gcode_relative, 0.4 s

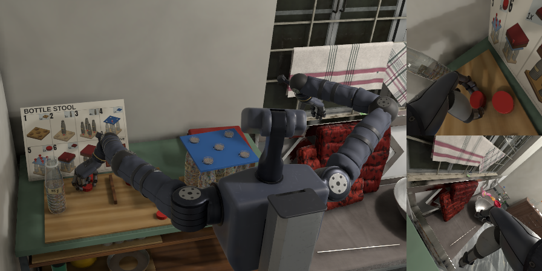R 522 -398 303, 0 0 -100, 38 -92 0, 96, tips 15 -12 123, 21 106 124, 4 106 125, -12 107 122, -28 104 102. L 670 466 27, 0 0 -100, 12 -99 0, 38, tips 15 -17 125, 24 -70 125, 6 -70 126, -10 -40 66, -21 -39 59. Base. Camera -925 559 1255, 80 -29 -53, -31 -95 5

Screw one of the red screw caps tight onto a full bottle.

T2 G91 G1 X0.0 Y0.0 Z0.0 A0.0 B0.0 C0.0 S20.3
T2 M100 (thumb) 1.2 -17.9 -4.3
T2 M100 (index) -1.1 9.7 -2.3
T2 M100 (middle) 0.0 8.7 -2.6
T2 M100 (ring) 0.3 0.5 -4.6
T2 M100 (little) 1.1 0.0 -3.2
